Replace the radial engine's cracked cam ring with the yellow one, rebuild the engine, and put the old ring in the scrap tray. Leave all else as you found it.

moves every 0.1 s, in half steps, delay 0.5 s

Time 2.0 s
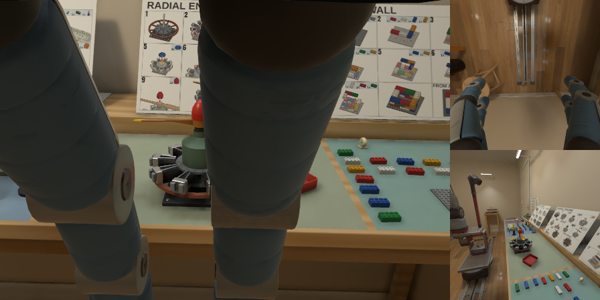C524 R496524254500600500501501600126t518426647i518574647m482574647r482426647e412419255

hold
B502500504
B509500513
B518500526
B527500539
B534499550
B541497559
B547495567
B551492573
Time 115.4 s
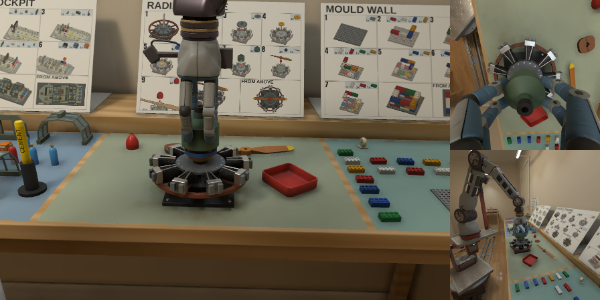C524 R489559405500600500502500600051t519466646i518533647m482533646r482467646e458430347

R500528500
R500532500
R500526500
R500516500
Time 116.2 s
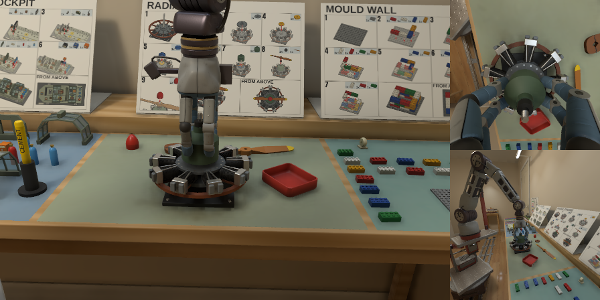C524 R489566405500600500502500600051t519466646i518533647m482533646r482467646e460432350

Rt500502500i500496500m500496500r500504500
R500498500t500499500i500501500m500501500r500499500
hold
Rt500499500i500501500m500501500
Rr500499500
R500496500t500497500i500503500m500503500r500497500
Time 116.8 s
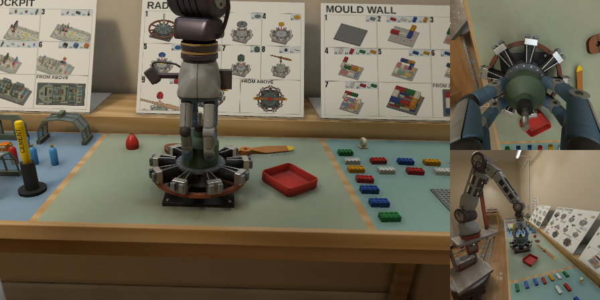C524 R489567405500600500502500600051t519466646i518533646m482533646r482466646e460433351

R500490500t500493500i500507500m500508500r500493500
R500478500t500494500
R500462500t500497500i500504500m500505500r500496500
R500438500m500501500
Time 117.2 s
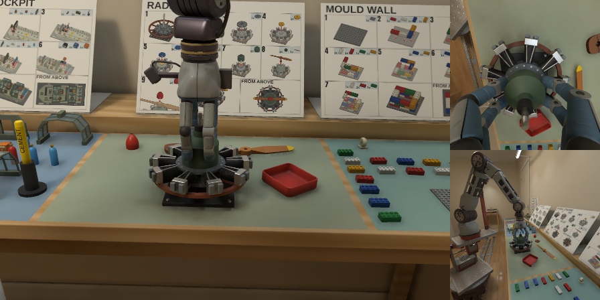C524 R489567405500600500502500600055t519464646i518535647m482535646r482465646e460433351

R500422500
R502426502
R505444510500498502500
R517466535500494502500
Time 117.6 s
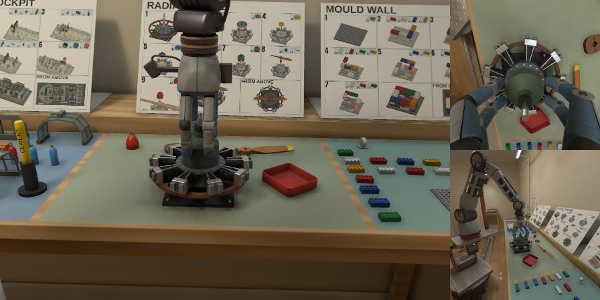C524 R489564405500600500502500600067t519458647i518541647m482541647r482459646e459432350

R530484558500490500500
R542502577500488500500
R546512585500488500500
R547522587500486500500
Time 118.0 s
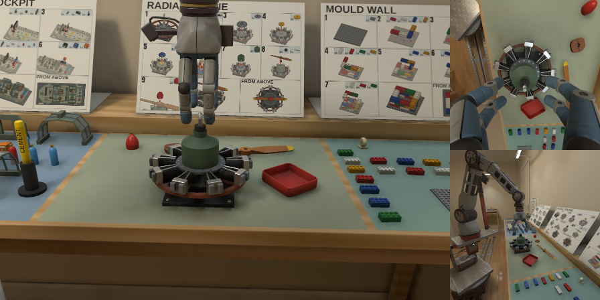C524 R489549406500600500502500600067t519458646i518542647m482542647r482458646e455427342

R544528585500486498500
R544540583500488498500
R542550577502488500500
R537560565502486500500
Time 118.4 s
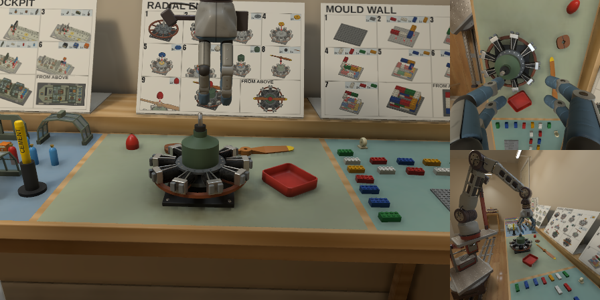C524 R496546419500600500494500600067t519458646i518542647m482542647r482458646e458430348

R528566552502488500500
R516558533502490500500
R507542514502494498500
R502522504
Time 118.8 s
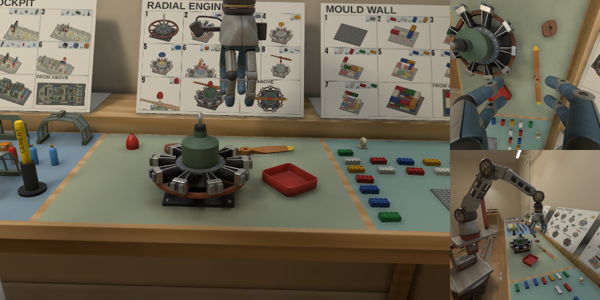C524 R506553437500600499485501599067t519458646i518542647m482542647r482458646e466443363

R500508500
hold
hold
hold
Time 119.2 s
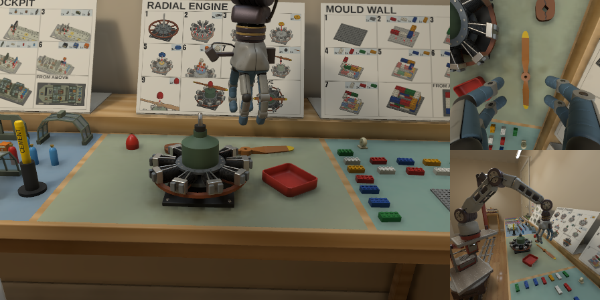C524 R511565447500600500476500597067t519458646i518542647m482542647r482458646e473457374

R500514500t500504500i500497500m500496500r500504500
R502532500t500507500i500493500m500493500r500507500
R502550500500502500500t500510500i500490500m500490500r500510500
R502560500500504500500t500511500i500489500m500489500r500511500
R502562500t500511500i500488500m500488500r500512500
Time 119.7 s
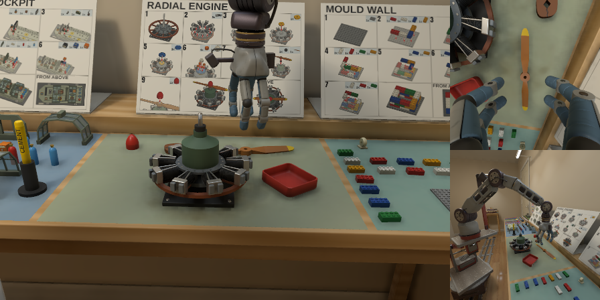C524 R511567447500600500476500597067t519458646i518542647m482542647r482458646e473458375

R500554500500502500500t500503499i500494499m500495499r500505499
R500540500t500501500i500499500m500499500r500501500
R500526500t500502500i500498500m500499500r500501500
R500512500t500501500i500497500m500497500r500502500
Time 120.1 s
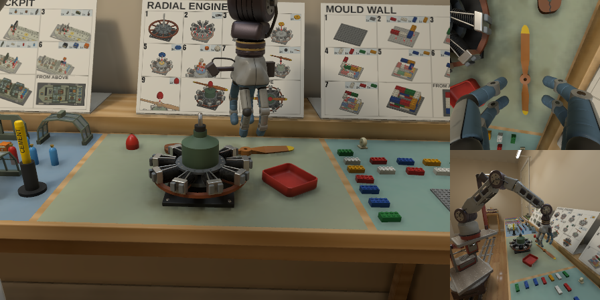C524 R512573447500600500477500597055t519465647i518536647m482536647r482464646e474461376

Rt500506499i500490498m500490498r500509498
Rt500510497i500483495m500484495r500516495
Rt500511497i500482495m500484495r500517495
Rt500498501i500504502m500504502r500496502
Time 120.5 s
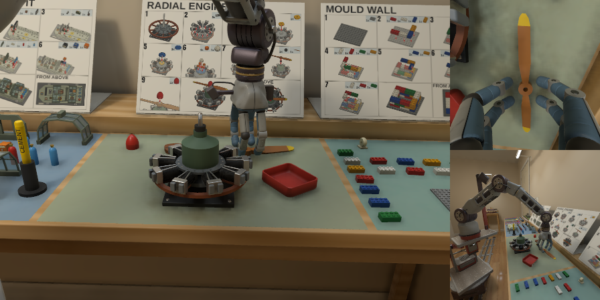C524 R512585447500600500478500598038t519473646i518527646m482527646r482473646e476467380

Rt500497503i500506504m500508504r500492504
Rt500500502i500507503
hold
Rt500504501
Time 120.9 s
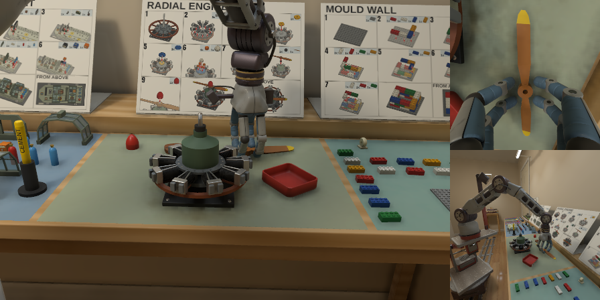C524 R512586447500600500478500598024t519479645i518519645m482518644r482481644e476468380

hold
Rt500504500
R500504500t500506499
hold
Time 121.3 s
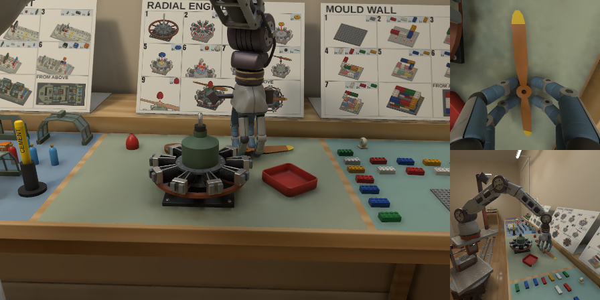C524 R512586447500600500478500598020t519481646i518518646m482519646r482480646e476468380

Rt500503500
Rt500503499i500494498m500493498r500507498
Rt500507497i500487496m500486496r500514496
R500502500t500510495i500483494m500482494r500518494
R500492500i500487495
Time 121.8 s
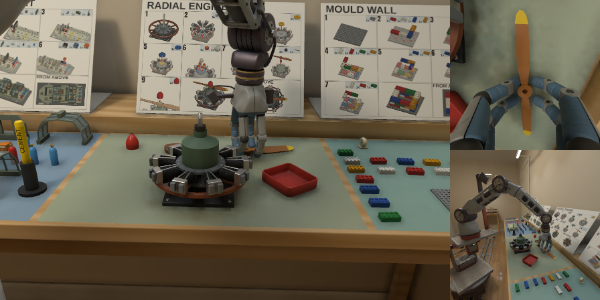C524 R512586447500600500478500598015t519487646i518519646m482520646r482479646e476468380

R500480500t500510496i500487496m500491497r500509497
R500460500
R500448500
R500450500i500487495m500490496
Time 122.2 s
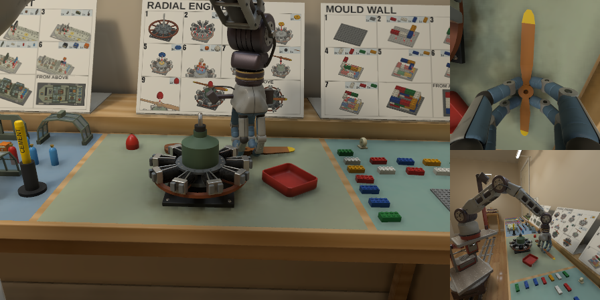C524 R512586447500600500478500598008t519490645i518514645m482512644r482487644e476468380

R500462500
R500480500
hold
hold
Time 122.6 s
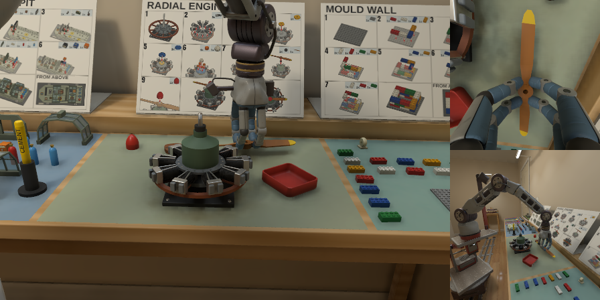C524 R512580447500600500478500598007t519491646i518514645m482512645r482488644e475465379

R498484496500502500500
R493466488500504500500
R482448469500506500500
R472438450500506500500
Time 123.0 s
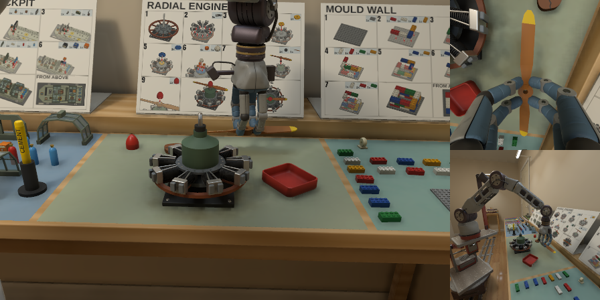C524 R512574447500600500478500598007t519491646i518514645m482512645r482488644e474461376

R465434436500508500500
R463442429500508502500
R460446423498508502500
R458450421498510500500
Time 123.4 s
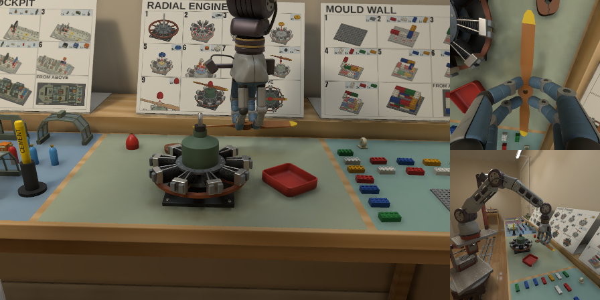C524 R511569445500600500480500598007t519491646i518514645m482512645r482488644e473459375

R456456419498508500500
R456460419498508500500
R458470423498508500500
R463482433500508502500
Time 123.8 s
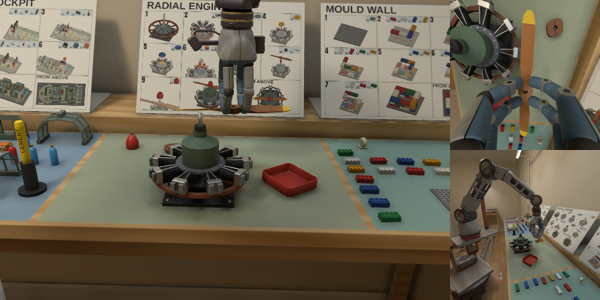C524 R503556431500600501486499599007t519491646i518514645m482512645r482488644e467443363

R477502456
R490518479498502500500
R498524494
R498520498
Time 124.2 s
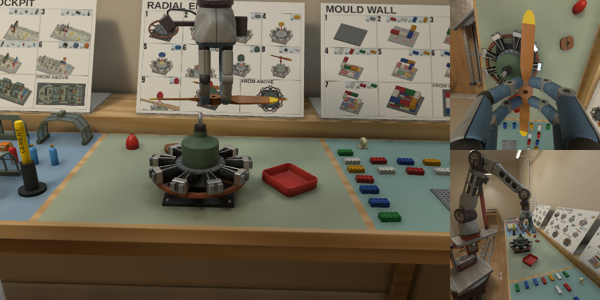C524 R494547413501600500492500600007t519491646i518514645m482512645r482488644e458430348

R500512500
hold
hold
R500504500
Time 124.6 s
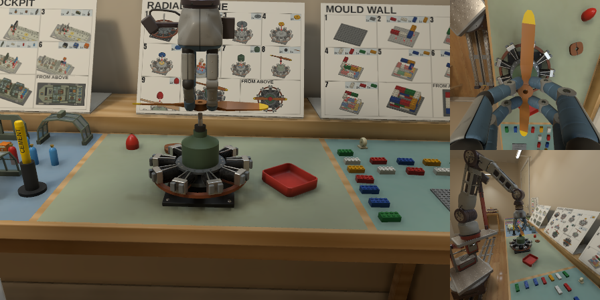C524 R489548405500600500495500600007t519491646i518514645m482512645r482488644e455426340

R500510500
R500512500
R500512500
hold
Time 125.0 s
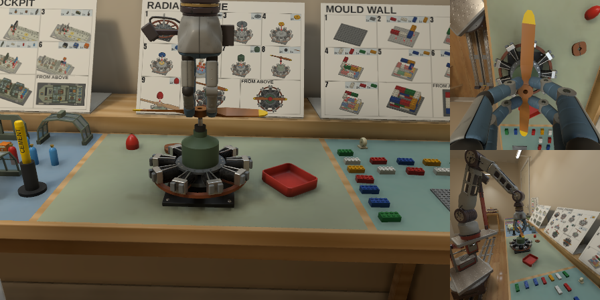C524 R489550405500600500495500600007t519491646i518514645m482512645r482488644e455427342

hold
hold
R500510500
R500516500
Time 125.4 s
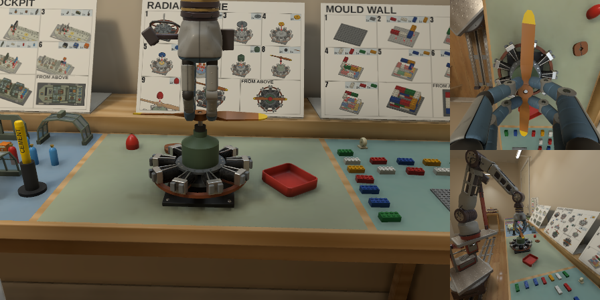C524 R489552405500600500495500600007t519491646i518514645m482512645r482488644e456427342

R500512500
hold
R500502500
hold
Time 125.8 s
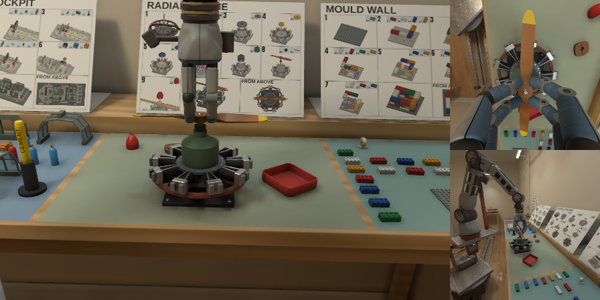C524 R489553405500600500495500600007t519491646i518514645m482512645r482488644e456427343

Rt500507497i500489496m500493497r500507498
R500500500t500502499i500496499m500498499r500502499
R500498500t500499500i500501500m500501500r500499500
hold
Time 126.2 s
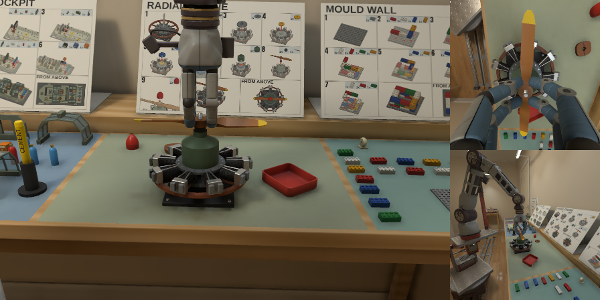C524 R489555405500600500495500600007t519491646i518514645m482512645r482488644e457428344

Rt500499500i500501500r500499500
Ri500501500m500501500r500499500
R500498500t500497500i500503500m500503500r500497500
R500496500t500491500i500507500m500508501r500492501
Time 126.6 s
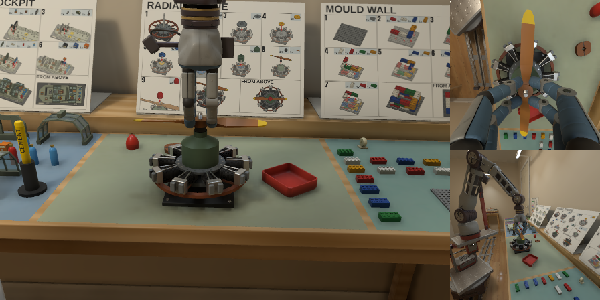C524 R489554405500600500495500600008t519490646i518514646m482513645r482487644e457428344

R500490500t500487500i500510500m500512501r500488501
R500476500t500486500i500512500m500514501r500486501
R498462502500498500500i500508501m500509501r500490501
R487460513500488500500r500495501
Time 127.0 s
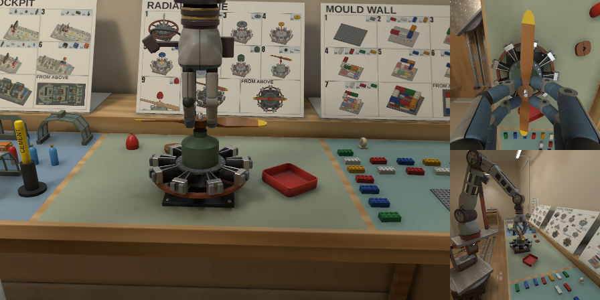C524 R489554405500600500495500600012t519488646i518516646m482514645r482486645e457428344

R472466530500476500500r500499501
R452490552500464500500r500501500
R437512571500454500500r500501500
R430528577500448500500
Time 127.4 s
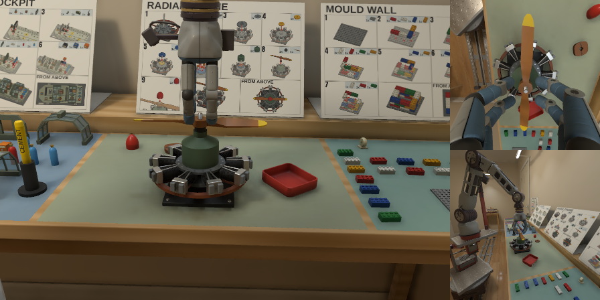C524 R489551405500600500495500600037t519474646i518527646m482527646r482473646e456427343

R430534577500448500500
R430540577500448502500
R431542575502448502500
R431544575502448500500
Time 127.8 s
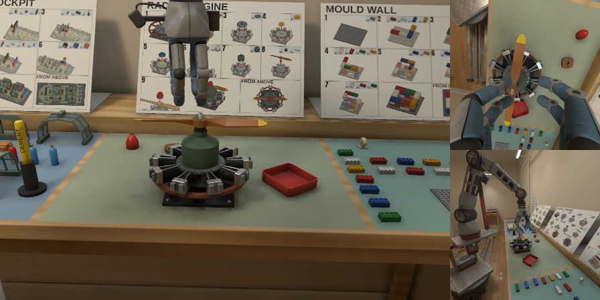C524 R482546413500600500475500597042t519471646i518529647m482529647r482470646e452426343

R431546573502448500500
R433546571500448500500
R439542567500452500500
R452534554502462502500
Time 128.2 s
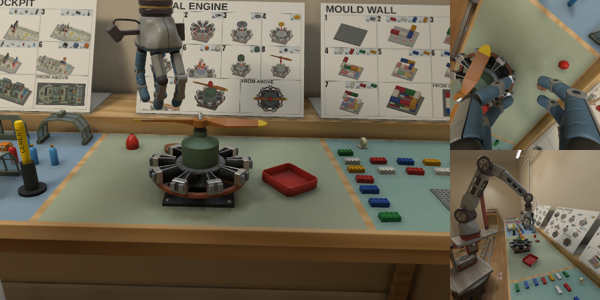C524 R467554430500600499439501579042t519471646i518529647m482529647r482471646e448433356

R468524534502476502500
R485512517502488500500
hold
hold
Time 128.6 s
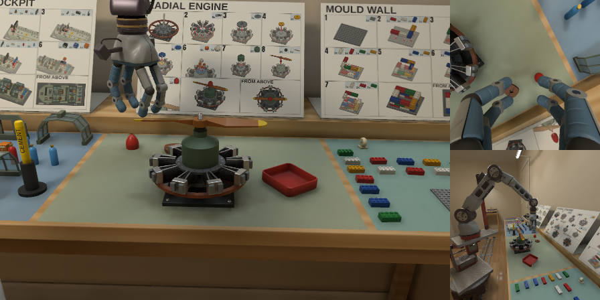C524 R452563446501600499414501550042t519471646i518529647m482529647r482471646e443443370

hold
hold
R502514500t500502501i500496500m500497500r500503500
R502530502t500504501i500495500m500495500r500505500
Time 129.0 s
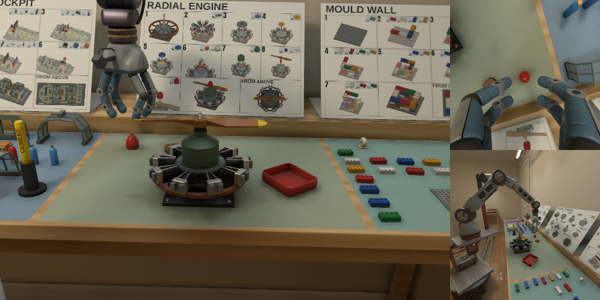C524 R446567453500600500407500536042t519471646i518529647m482529647r482471646e440449377

R502550502t500504500i500495500
R502562500t500505500i500495500m500495500r500505500
R502562500t500503499i500496499m500497499r500503499
R500554500t500507498i500491497m500491498r500509498
R500540500t499500500i500499500m500500501r500500501
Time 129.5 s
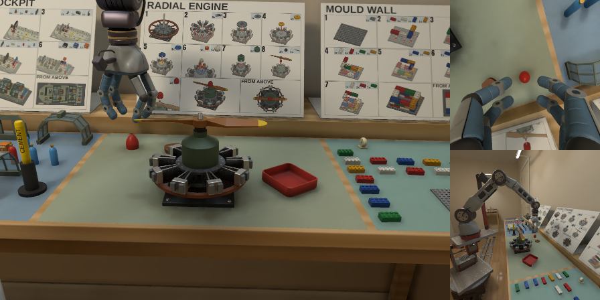C524 R447569453500600500407500536039t519472647i518528647m482528647r482472646e440450377

R500526500t500503499i500495499m500496499r500504499
Rt500498501i500503501m500503501r500497501
Ri500503501
R500502500t500498501
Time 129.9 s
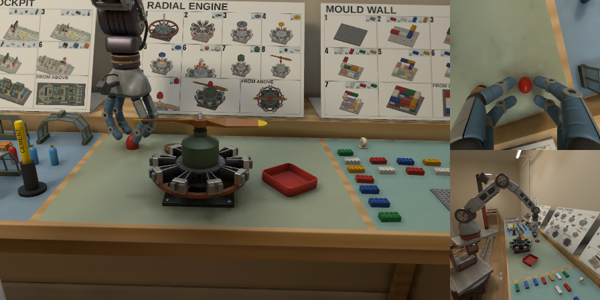C524 R447582453500600500407500536028t519478646i518522646m482522646r482477646e440456382

Rt500498501i500504501m500503501
Rt500500501i500501501m500500501r500500501
Rt500504501i500496501m500496501r500504501
Rt500507500i500492500r500508500
Rt500505500i500495500m500494500r500505500
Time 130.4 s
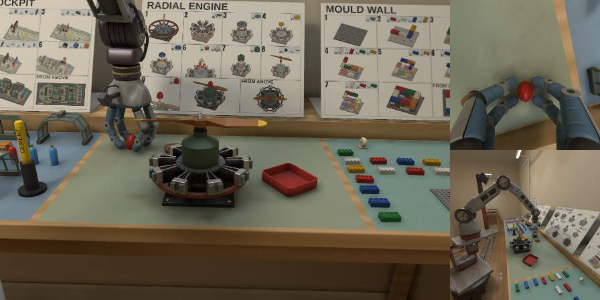C524 R447586453500600500407500536025t518479646i518520646m482521646r482479646e441459385

Rt500505500i500495500m500494500r500506500
Rt500504500i500496500m500494500r500504500
Rt500502499i500498499m500497499r500502499
Rt500506498i500492497m500493497r500507497
Rt500506498i500491497m500491497r500509497
R500494500
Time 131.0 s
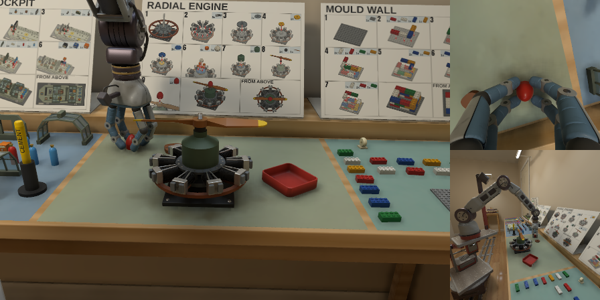C524 R447586453500600501407500536014t518485647i518515646m482517647r482485647e441459385

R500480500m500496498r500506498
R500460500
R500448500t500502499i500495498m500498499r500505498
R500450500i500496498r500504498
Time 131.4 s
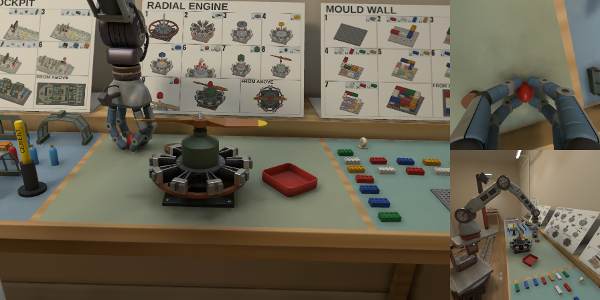C524 R447586453500600500407500536006t518489646i518511645m482511645r482489645e441459385

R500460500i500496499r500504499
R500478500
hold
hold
